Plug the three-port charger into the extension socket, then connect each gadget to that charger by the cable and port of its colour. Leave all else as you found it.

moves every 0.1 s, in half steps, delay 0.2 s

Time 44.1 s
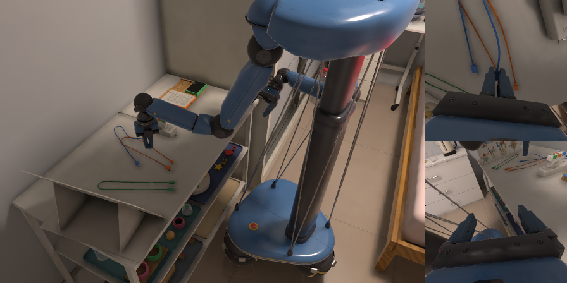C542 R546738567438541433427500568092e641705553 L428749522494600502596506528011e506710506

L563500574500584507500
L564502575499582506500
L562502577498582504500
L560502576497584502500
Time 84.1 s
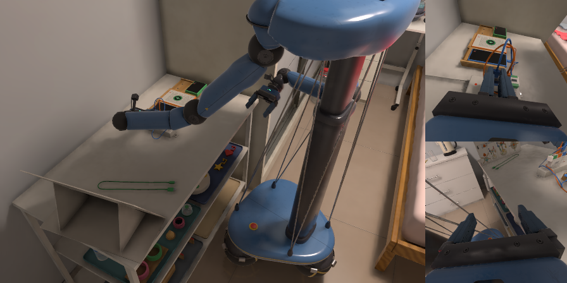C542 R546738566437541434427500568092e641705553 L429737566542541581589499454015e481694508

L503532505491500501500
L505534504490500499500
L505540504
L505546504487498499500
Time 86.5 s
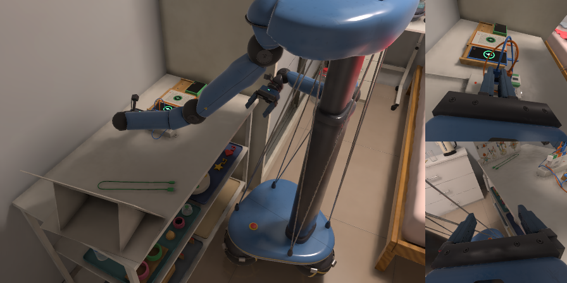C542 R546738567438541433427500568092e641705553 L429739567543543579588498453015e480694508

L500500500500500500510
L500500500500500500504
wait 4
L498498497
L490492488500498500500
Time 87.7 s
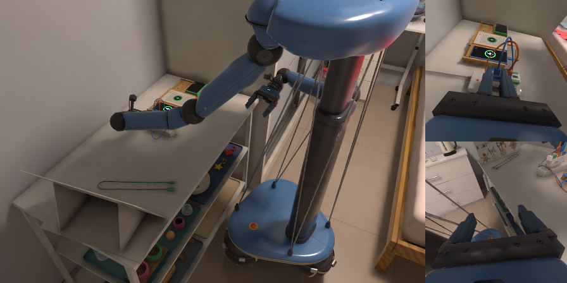C542 R546738567437541433427500568092e641705553 L426737563542543580589498454019e479693507

L494500442482476490500
L504508439478468488500
L512514433474462485511
L519518429469456484500
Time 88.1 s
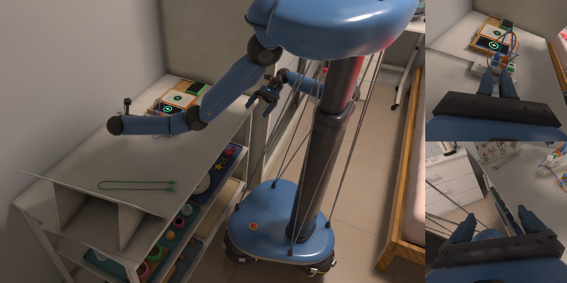C542 R545738567438541433427500568092e641705553 L424736550533550580594489468019e483696502

L523522424465452482500
L528524416464448480500
L531526410461442480500
L535526405458438479500
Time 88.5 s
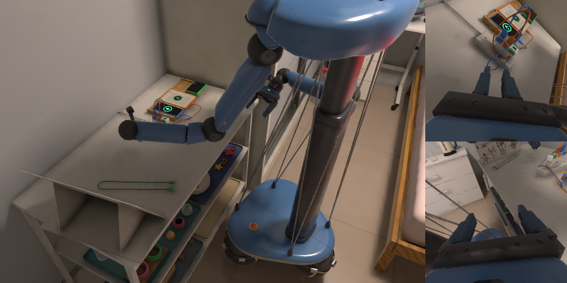C542 R546738567438541433427500568092e641705553 L429741531510568572595472513030e502708496

L540526402458436479500
L542526398458432479500
L544526397457430480500
L544526397457432480500
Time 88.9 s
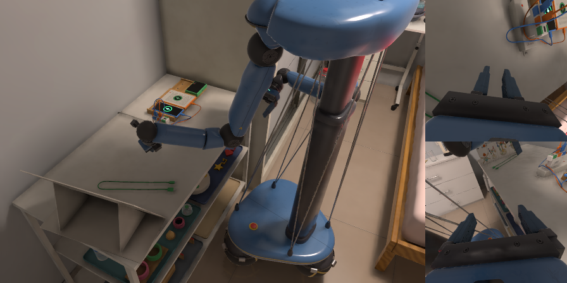C542 R546738567438541433427500568092e641705553 L436746513494585552575470558030e515713495

L545526399458432479500
L544528409460436478500
L541528422465446477500
L531528445473460479500
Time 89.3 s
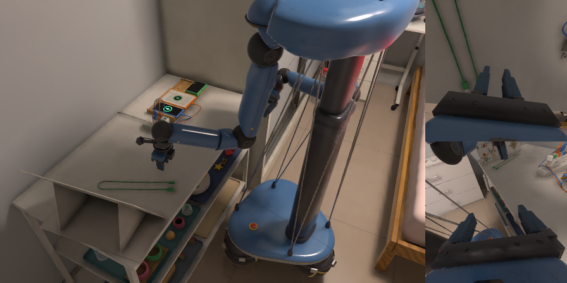C542 R546738567438541433427500568092e641705553 L446751490489598518530486594030e527715497

L519526467483476485500
L508518486490490492500
L502510496496496498500
L500506500
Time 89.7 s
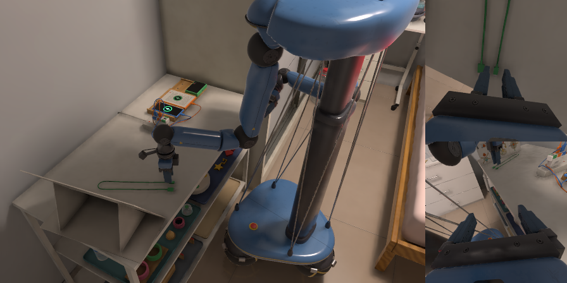C542 R546738567438541433427500568092e641705553 L453757480500600500503500600030e529715497

hold
hold
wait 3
L500500500
L502510503
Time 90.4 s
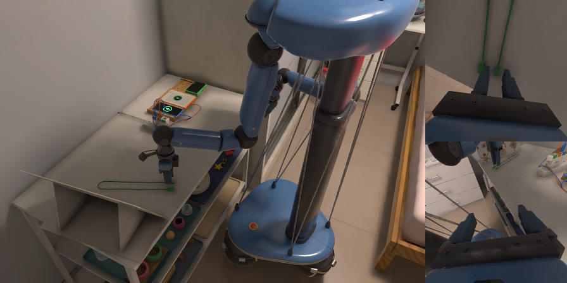C542 R546738567438541433427500568092e641705553 L453758480500600499502501600030e529715497

L502522506502500499500
L502528506
L500526504
L501516502
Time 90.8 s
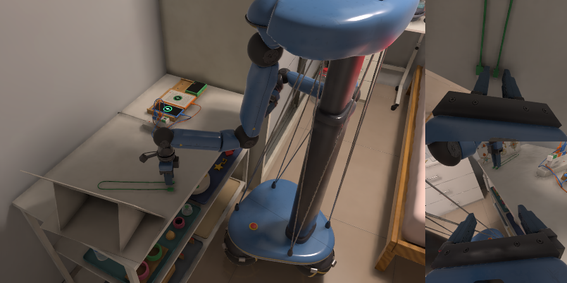C542 R546738567438541433427500568092e641705553 L453761480501600500503500600030e529716497

L500506500
hold
hold
L500502500500498500470
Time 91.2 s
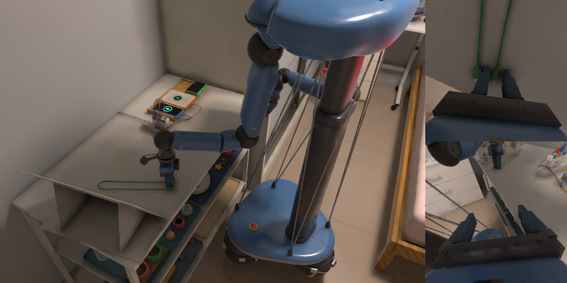C542 R546738567437541433427500568092e641705553 L453764481501600500503500600030e530716497

hold
L500502500500500500500
hold
hold
L501502497
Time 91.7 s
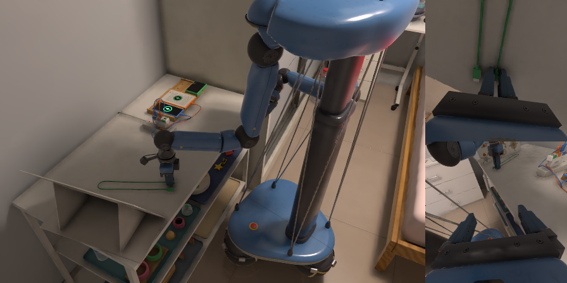C542 R546738567437541433427500568092e641705553 L453764481500600500502500600011e530716497

hold
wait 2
L499478498499500506500
L497454499497500511500
L497436507497506514500
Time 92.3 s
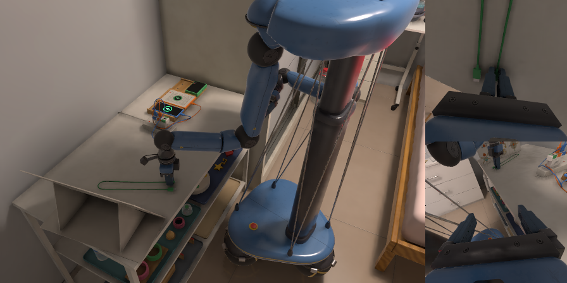C542 R546738567438541433427500568092e641705553 L453764481500600500502500600011e530716497

L499428517496514517500
L505438537496528517500
L510454560496546512500
L516472582495562508500
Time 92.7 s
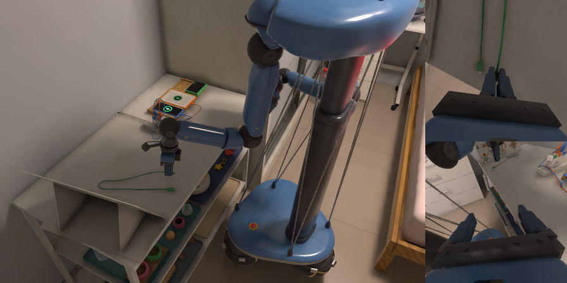C542 R546738567438541433427500568092e641705553 L452750483488599498510504599011e533716498

L522488599495570503500
L527498606495572503500
L528502608496572500500
L528504608497572499500
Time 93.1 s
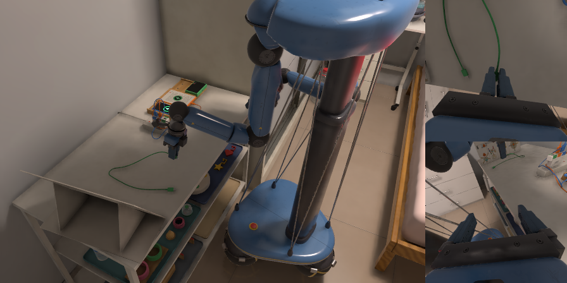C542 R546738567438541433427500568092e641705553 L457745505482598501559510580011e542716499

L528504608499572498500
L528506608499570498500
L530506608497570499500
L530506608497570499500
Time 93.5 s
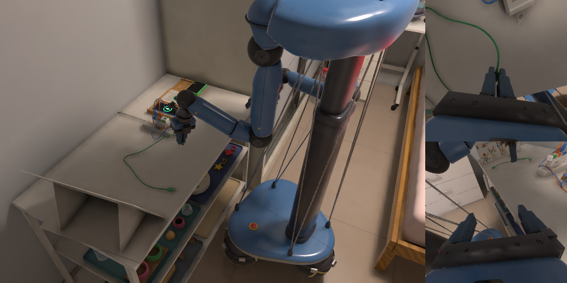C542 R546738567438541433427500568092e641705553 L463745529485599507592512538011e542716499

L530508608497570499500
L529508607497568499500
L531506606497568499500
L531506606497568499500
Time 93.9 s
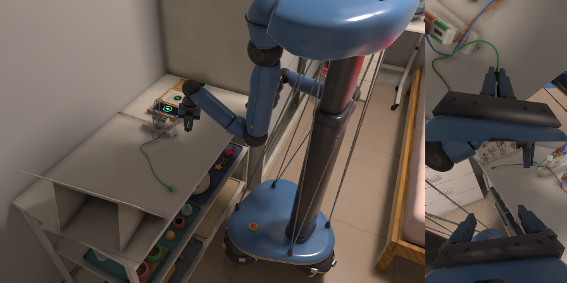C542 R546738567438541434427500568092e641705553 L469747549489599510599512492011e539716500

L532506607496568500500
L532506607496568500500
L531506606496566500500
L531506606494566499500
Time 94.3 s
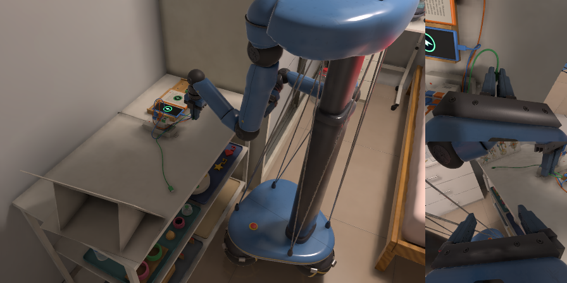C542 R546738567438541434427500569092e641705553 L476748572494599511582511444011e531715508

L533504605494566499500
L533504605496568500500
L532508603496566500500
L531510601494566502500
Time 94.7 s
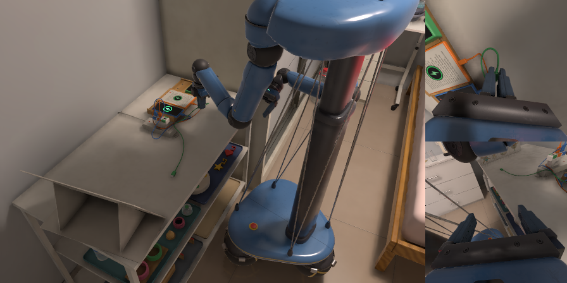C542 R546738567438541434427500569092e641705553 L483749595499600508544508411011e525712523

L526510597496564500500
L521512590496560500500
L517516584496556500500
L513518572497550502500
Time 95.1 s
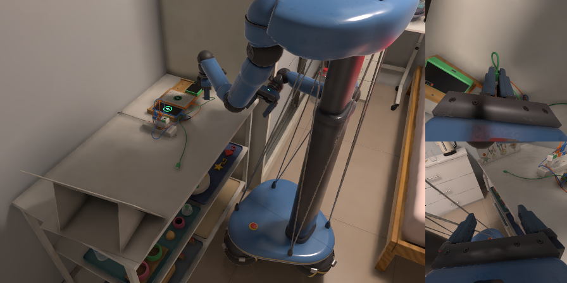C542 R546738567437541434427500569092e642705553 L489752617501600503496503400011e521704540

L505518561498544501500
L495516545501532502500
L491510531501522502500
L490504518
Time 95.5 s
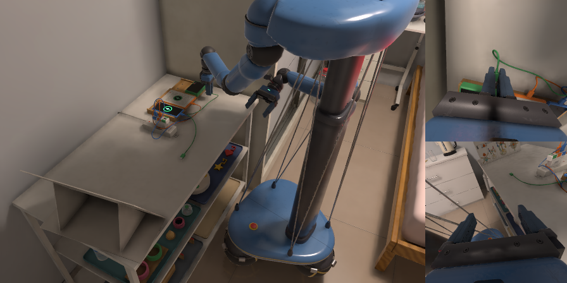C542 R546738567437541434427500569092e641705553 L491756632501600500461500408011e519693556

L492502510500504500500
hold
L498498501
hold
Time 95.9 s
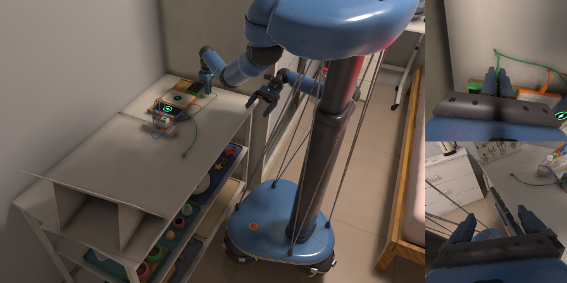C542 R546738567438541433427500568092e641705553 L490757636500600500454500411011e517688561

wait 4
L500500500
L497500502
L495498503
L494498502
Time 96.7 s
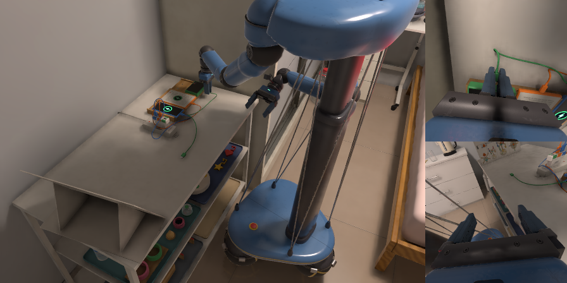C542 R546738567438541433427500568092e641705553 L489757636500600500454500411011e517688562

L492500503
L490500504
L490498506501500502500
L490498506
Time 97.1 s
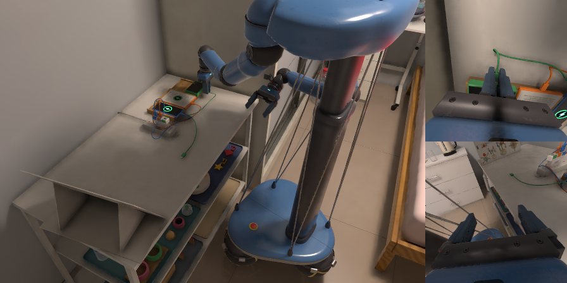C542 R546738567438541433427500568092e641705553 L488757637500600500454500411011e515686563

L490500506501500502500
L485498507502500503500
L482498509503500505500
L479496511504500507500
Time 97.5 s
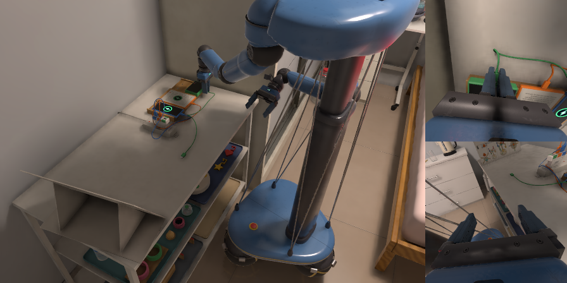C542 R546738567437541434427500569092e642705553 L487757637500600500454500411011e515684564

L477496512504498507500
L477496512504498507500
L474496514507500507500
L468494517
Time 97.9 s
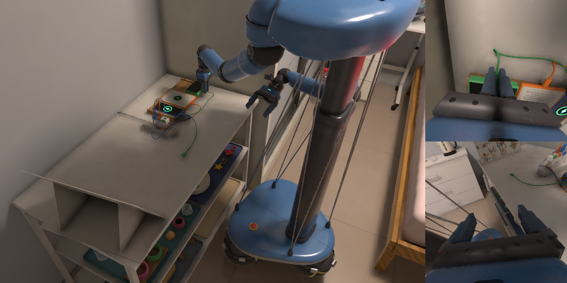C542 R546738566437541434427500569092e642705553 L486757638498600501454500411011e515684565

L463494521506498510500
L495504503499500498500
hold
hold
